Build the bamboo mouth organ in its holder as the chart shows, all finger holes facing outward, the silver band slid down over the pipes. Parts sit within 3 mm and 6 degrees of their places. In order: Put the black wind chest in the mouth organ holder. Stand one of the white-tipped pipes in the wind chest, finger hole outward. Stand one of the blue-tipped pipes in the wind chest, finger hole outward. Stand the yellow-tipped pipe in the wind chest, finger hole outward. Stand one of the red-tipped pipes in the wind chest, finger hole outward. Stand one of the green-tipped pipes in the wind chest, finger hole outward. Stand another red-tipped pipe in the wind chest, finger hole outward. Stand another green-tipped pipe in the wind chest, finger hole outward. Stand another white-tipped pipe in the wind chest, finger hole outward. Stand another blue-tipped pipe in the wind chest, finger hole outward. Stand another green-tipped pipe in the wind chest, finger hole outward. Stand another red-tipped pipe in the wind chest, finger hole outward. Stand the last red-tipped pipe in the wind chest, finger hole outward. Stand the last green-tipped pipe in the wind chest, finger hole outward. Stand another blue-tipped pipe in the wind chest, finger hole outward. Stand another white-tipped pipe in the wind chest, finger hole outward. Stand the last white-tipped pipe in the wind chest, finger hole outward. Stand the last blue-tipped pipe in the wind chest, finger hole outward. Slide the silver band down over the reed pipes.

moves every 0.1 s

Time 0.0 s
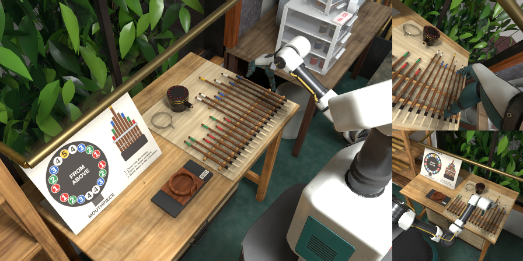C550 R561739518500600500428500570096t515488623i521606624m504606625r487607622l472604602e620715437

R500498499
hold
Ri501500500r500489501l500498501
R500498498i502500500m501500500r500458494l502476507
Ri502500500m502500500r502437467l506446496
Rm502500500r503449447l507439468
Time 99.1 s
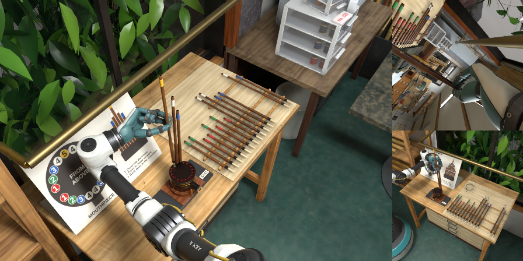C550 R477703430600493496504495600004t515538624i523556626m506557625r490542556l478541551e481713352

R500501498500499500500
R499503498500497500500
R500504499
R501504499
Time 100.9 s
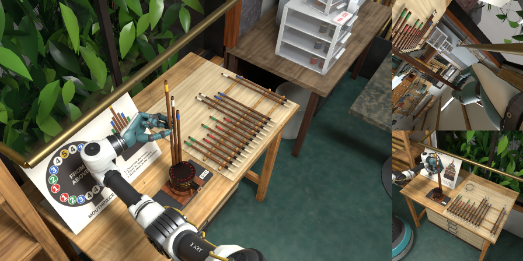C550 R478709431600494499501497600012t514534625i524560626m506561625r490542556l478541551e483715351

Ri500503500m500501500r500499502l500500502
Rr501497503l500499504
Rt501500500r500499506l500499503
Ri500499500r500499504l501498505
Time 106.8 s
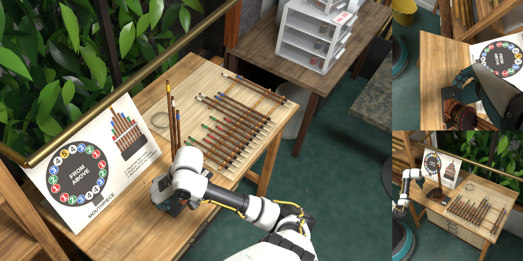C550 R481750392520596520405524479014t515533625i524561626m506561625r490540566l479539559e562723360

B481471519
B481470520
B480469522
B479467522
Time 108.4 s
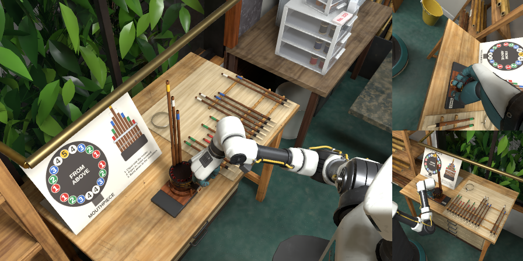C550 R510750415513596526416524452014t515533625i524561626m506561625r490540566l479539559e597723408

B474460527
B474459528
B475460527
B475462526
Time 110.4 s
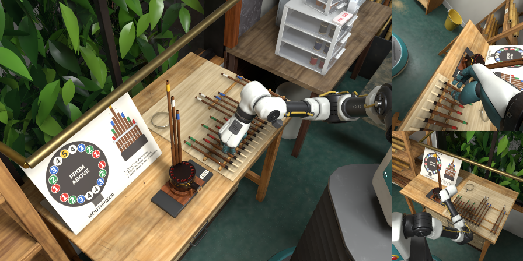C550 R532750446505596528435524428014t515533625i524561626m506561625r490540566l479539559e617723466

B495492506
B496494504
B497497502
hold
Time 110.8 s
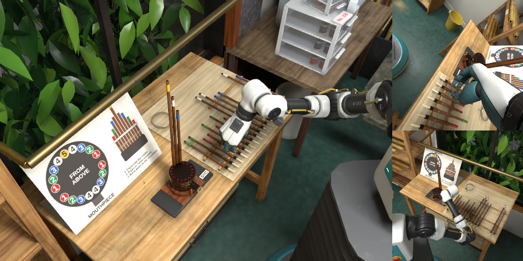C550 R533750448504596528435524428014t515533625i524561626m506561625r490540566l479539559e617723468

hold
hold
hold
hold
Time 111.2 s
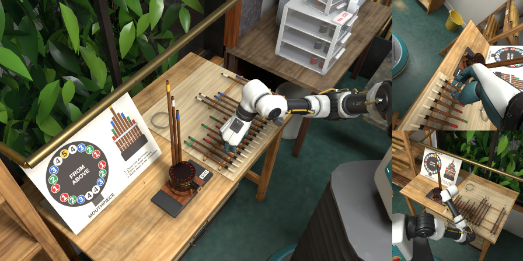C550 R533750447504596528435524428014t515533625i524561626m506561625r490540566l479539559e617723468

hold
hold
R490502507497499500500t500502500i500498500m501498500
R479507517492497500500
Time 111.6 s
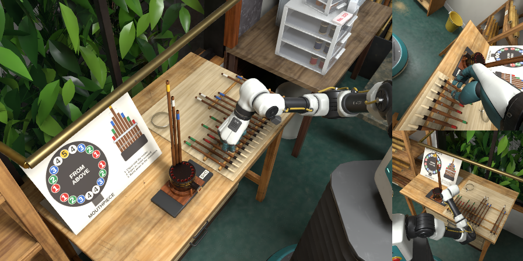C550 R530751450504597525436522426012t515533625i524560626m506560625r490540566l479539559e616722469

R471511528487496501500
R469512536484496503500
R471511542482497506500
R476511542482499508500
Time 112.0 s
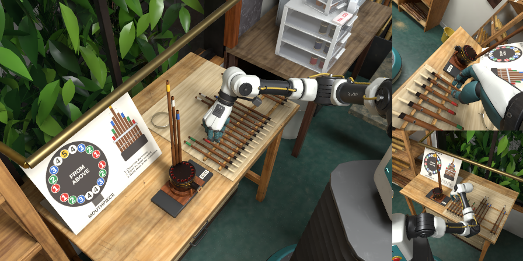C550 R517757465499600502440501420010t515534625i524559626m507559625r490540566l479539559e610713476

R481512537484500509500
R485514528487501508500
R491515515493501505500
R496515504498501502500
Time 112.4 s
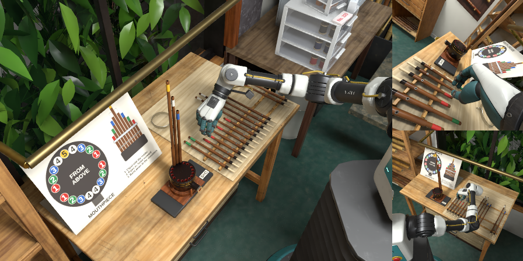C550 R511763474490599486440483422010t515534625i524559626m507559625r490540566l479539559e603711476

R499511499
R501506499
R501501499
hold
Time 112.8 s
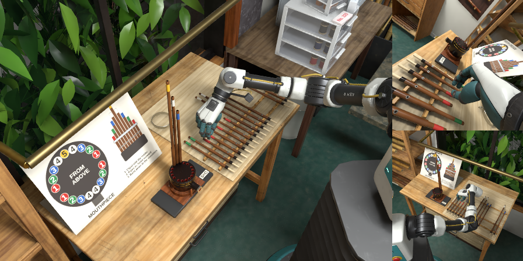C550 R511766474490599486440483422010t515534625i524559626m507559625r490540566l479539559e602713474

hold
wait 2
R500505500500500501500
R500512501
R500516500
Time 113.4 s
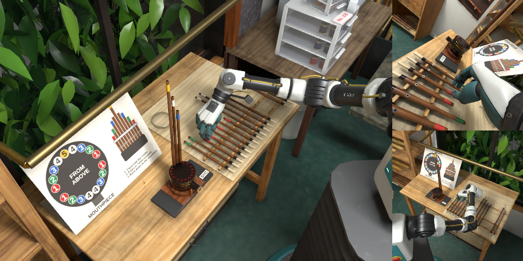C550 R511768474489598486440482422010t515534625i524559626m507559625r490540566l479539559e601714473

R499515500
R499514499
R500511498
R501506498
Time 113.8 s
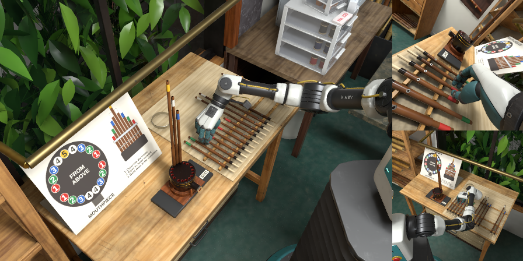C550 R510776475489598486440482422010t515534625i524559626m507559625r490540566l479539559e598716469

R501502499
hold
hold
hold
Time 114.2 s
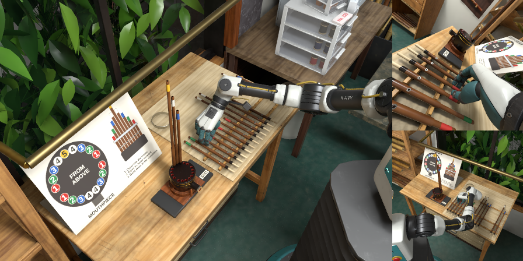C550 R510777475489598486440482422010t515534625i524559626m507559625r490540566l479539559e598716469

Rt500505500i500494500m500495500
hold
Rt500504500i500493500m500494500
Rt500506498i499497498m499498498
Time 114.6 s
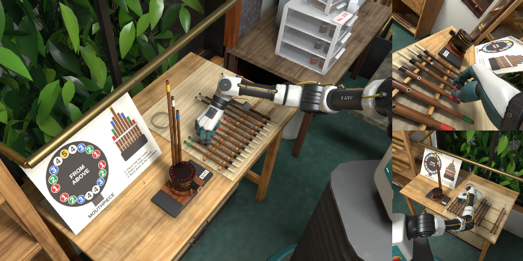C550 R510777475489598486440482422006t515535626i525556627m507556626r490540566l479539559e598716469

Rt501511496i498495497m499497497r500500498l500500498
Rt502517493i498493496m499495496r500500497l501500497
Rt502516494
Ri498492497r500500497l501501497
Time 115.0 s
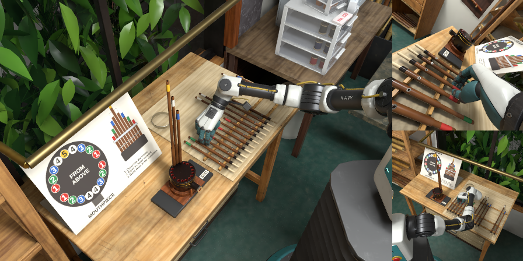C550 R510777475489598486440482422004t515537624i524556626m506556625r490540563l479539557e598716469

Rr500500497
Rl500500498
Rr500500497l500500498
hold
Rr500501497l500501498
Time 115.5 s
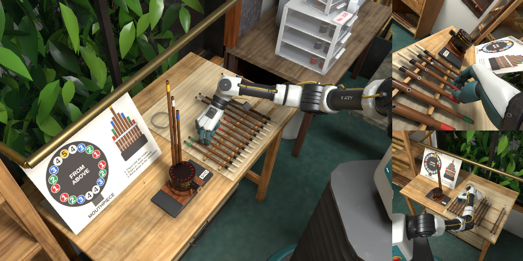C550 R510777475489598486440482422004t515537624i524556626m506556625r490540559l479540553e598716469

R501491499
R501480499
R502471497501499500500i498491497r500501499l500501499
R503469493502498499500
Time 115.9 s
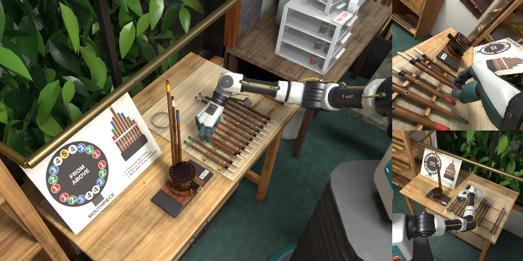C550 R510772475489598487440483422004t515537624i524556626m506556625r490541557l478541552e601714472

R504470484506497498500
R505471472510495498500t501514495r499501499
R509472463514495498500
R512473457517496498500
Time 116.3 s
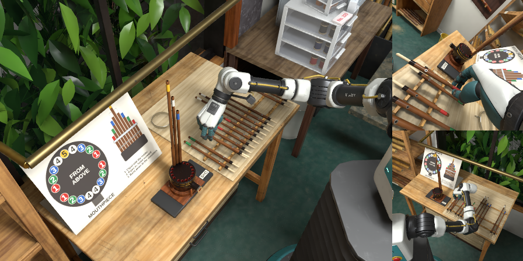C550 R512760467492600497444493417004t515537624i524556626m506556625r490542556l478542551e606715474

R516474456517497499500
R520475457515498501500
R521479465512500501500
R516484477509501501500
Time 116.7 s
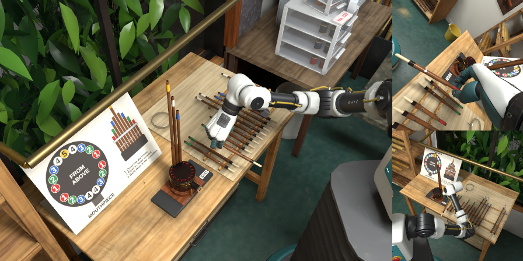C550 R520749449491597522447514417004t514537624i524555626m506556625r490542556l478542551e610722467

R509490487505501501500
R504495494
hold
hold
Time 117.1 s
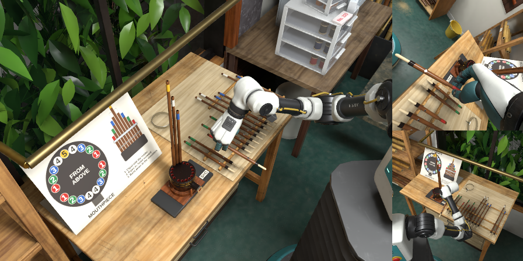C550 R523746446491596526446517418004t514537624i524555626m506556625r490542556l478542551e611724465

R500499499
hold
hold
R499499498
hold
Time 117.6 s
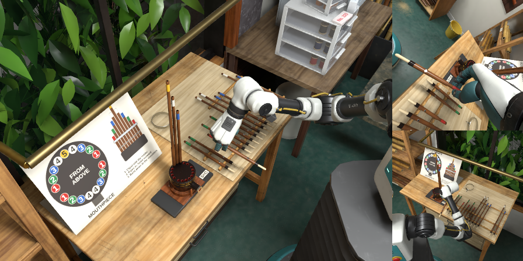C550 R523747446491596526446517418004t514537624i524555626m506556625r490542556l478542551e610725465

R499499498501500500500
hold
hold
B500500501
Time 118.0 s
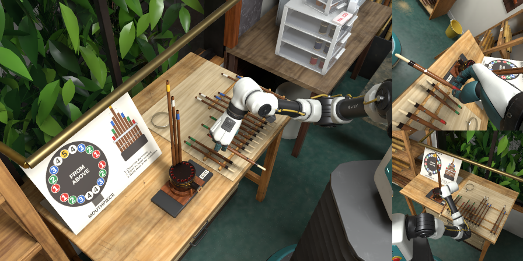C550 R522747446491596527446518418004t514537624i524555626m506556625r490542556l478542551e610726463

B500500510
B500500527
B500499544
B499499556
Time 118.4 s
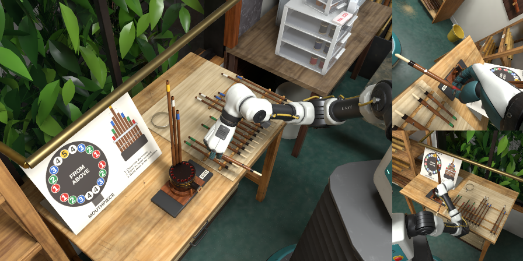C550 R516747435488596526454518413004t514537624i524555626m506556625r490542556l478542551e603726462

R500499499 B499499561
B500499559
Rt503515495m500494498r500501500l500500499 B500499550
B499500536
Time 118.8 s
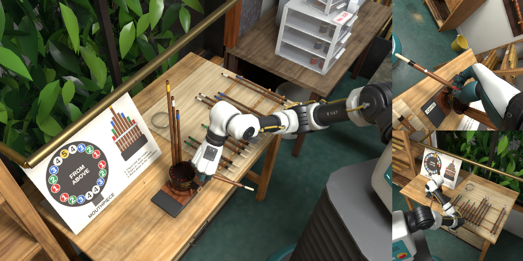C550 R506747415484596524468518407004t515537624i524555626m507556625r490542556l478542551e588726456

B500500518
hold
hold
hold
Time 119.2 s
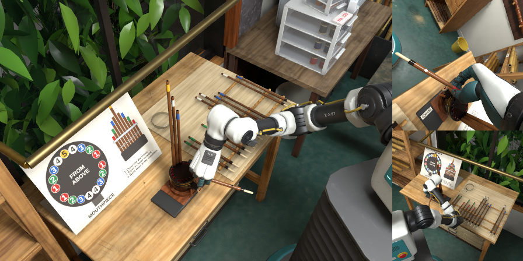C550 R506747413484596523470518406004t515537624i524555626m507556625r490543556l478542551e585726454

hold
hold
R493497499502504501500
R484495498503508502500
R475492497505512503500
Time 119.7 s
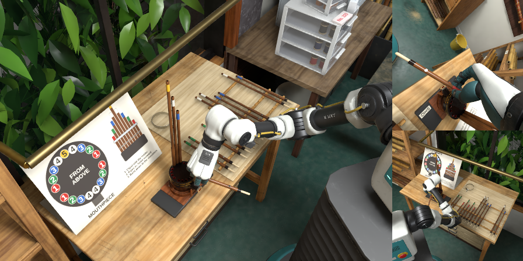C550 R502746413484595526465519408004t515537624i524555626m507556625r490543556l478542551e583728449

R470489496507515504500
R469486495509517503500
R470484495510518503500
R471481496511518503500
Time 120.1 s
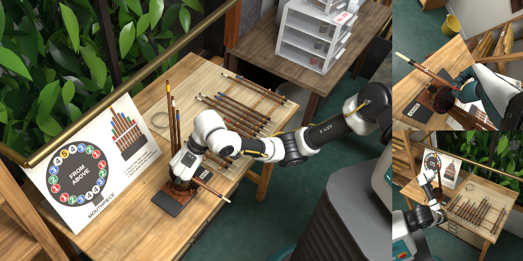C550 R490741412488591540444527422004t515537624i524555626m507556625r490543556l478542551e572731426

R473480497512518503500
R476480497513518503500
R478480496514518503500
R482480495515518504500
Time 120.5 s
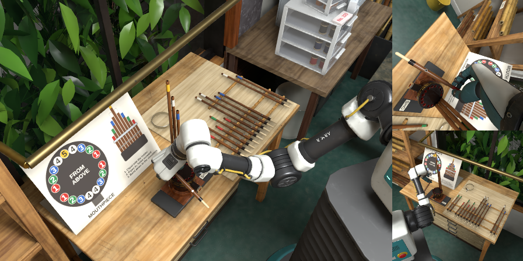C550 R479734412498582557425536445004t515537624i524555626m507556625r490543556l478542551e562725405

R486481493516517504500
R490483492517516504500
R492484491518515505500
R495484490518514505500
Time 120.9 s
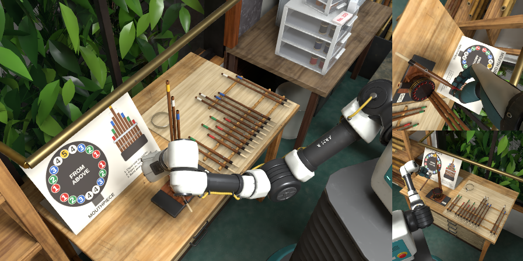C550 R474727410509567573413541474004t515537624i524555626m507556625r490543556l478542551e557718391

R497484489518513505500
R499485489519513506500
R500486489519512506500
R502486489519511506500
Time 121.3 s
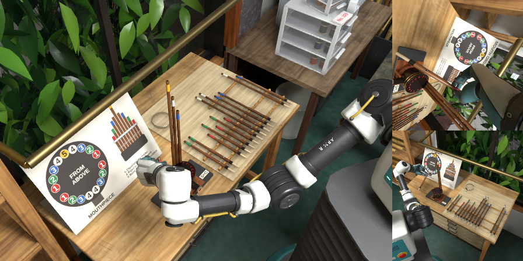C550 R473720406520547586407537502004t515537624i524555626m507556625r490543556l478542551e556713382

R504487490519510506500
R506488492520510507500
R507488494520509507500
R508488496520508508500
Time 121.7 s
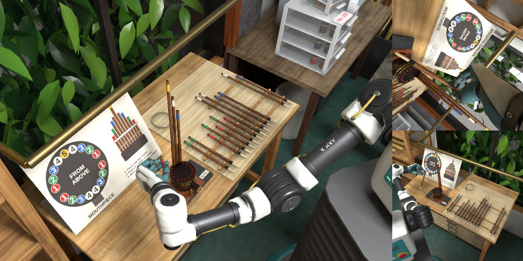C550 R475714402530524592406524524004t515537624i524555626m507556625r490543556l478542551e555709378

R509489498519508508500
R512492502518507508500
R512493506516505508500
R511499509511504505500
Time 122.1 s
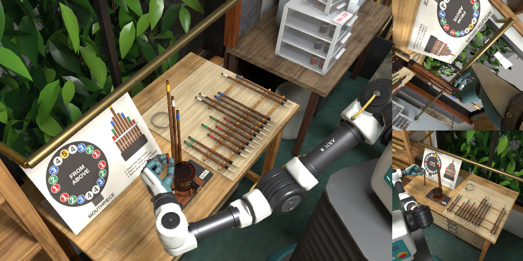C550 R480711403537504593407505537004t515537624i524555626m507556625r490543556l478542551e556711379

R508502510506502503500
R505503507
R503501503
R502499501
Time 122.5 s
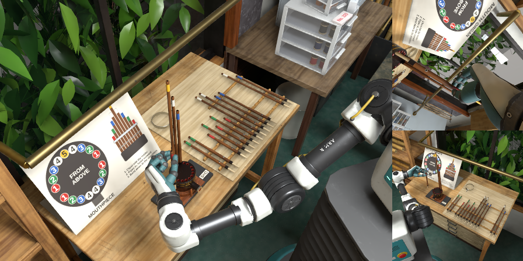C550 R481712406539500592408500539004t515537624i524555626m507556625r490543556l478542551e557714381

hold
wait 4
R502497500
hold
hold
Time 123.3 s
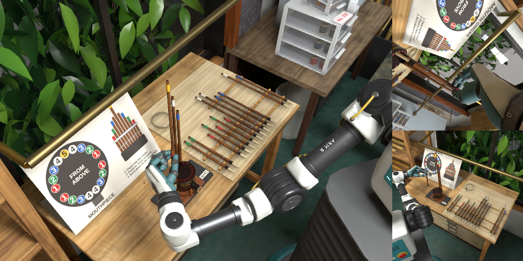C550 R482712407539500592408500539004t515537624i524555626m507556625r490543556l478542551e557714382

hold
R503502505502502501500
R504505512503504501500
R504507516503505501500
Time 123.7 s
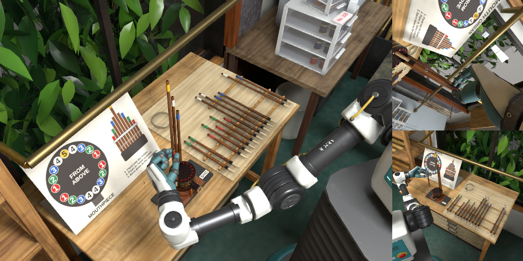C550 R482713410542498591409498542004t515537624i524555626m507556625r490543556l478542551e557714383

R503506515503504500500
R504504512502503500500
R505503510
R504501506
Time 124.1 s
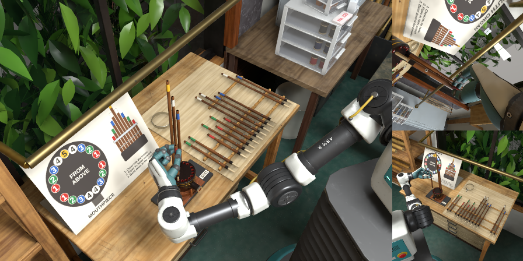C550 R484716415545496589411497545004t515537624i524555626m507556625r490543556l478542551e556716387

R503500503
hold
hold
hold
R501499500500501501500
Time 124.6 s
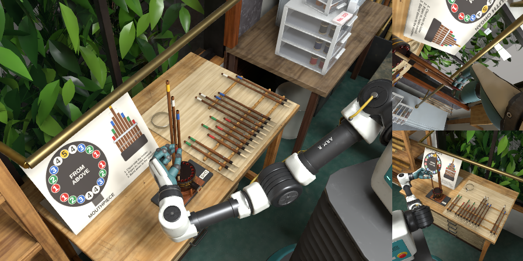C550 R484716416545496589411497545004t515537624i524555626m507556625r490543556l478542551e557717387

R501501501501502501500
R501502501
R501503500
hold
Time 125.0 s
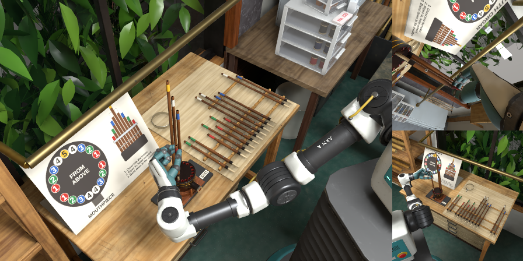C550 R484718416547495588412496547004t515537624i524555626m507556625r490543556l478542551e556716388

hold
Rt503514496m499493497
hold
hold
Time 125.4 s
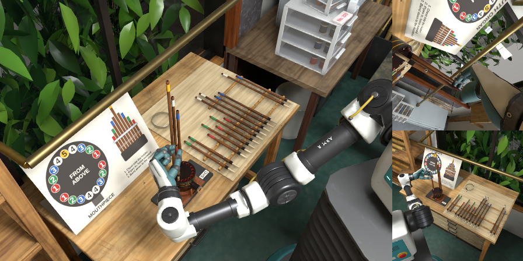C550 R484718416547496588412496547004t515536625i524555626m506556625r490543556l478542551e556716387

R502501499
R502503499499500500500
R502505499
R501505499
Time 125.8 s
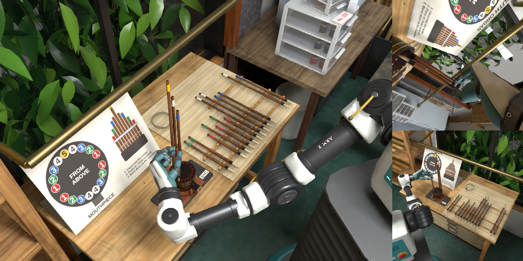C550 R484720416547496588412497547004t515536625i524555626m506556625r490543556l478542551e556716387

R501506500
R501507500
R502507500
R502506499
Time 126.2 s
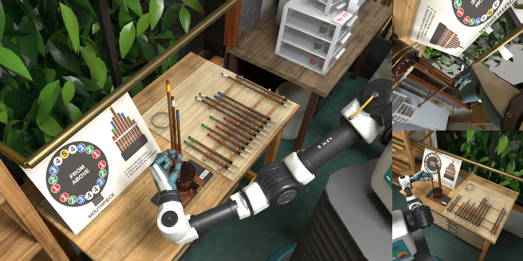C550 R484724416547496588412497547004t515536625i524555626m506556625r490543556l478542551e556715387

hold
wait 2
Rt501508498i499496499m500497499
Rt501500500i500499500m500499500
Rt500498500i500502500m500502500
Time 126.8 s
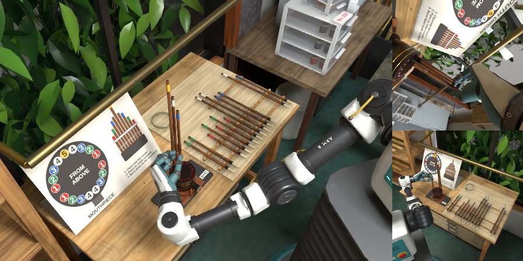C550 R484724416547496588412497547006t515536625i524556626m506556626r490543556l478542551e556715387

Rt500496500i500504500m500504500
Rt500496500i500505500m500505500
Rt500497500i500505500
Rt500499500r500498504l500499501
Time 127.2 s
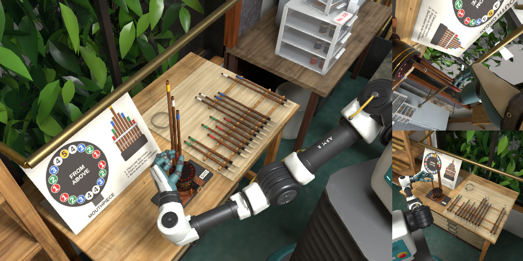C550 R484724416547496588412497547015t515531625i524560626m506561626r490543556l478542551e556715387

Rt500501499i500501499r500499504l501498505
Rr500498507l501499504
Rl501499506
Rr500499505
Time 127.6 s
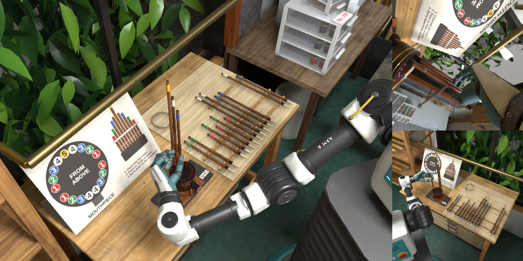C550 R484724416547496588412497547015t515532624i524561625m506561626r490540563l478540555e556715387

Rr500500502l500499504
Rr500500502l500500502
R498499494
R492499483
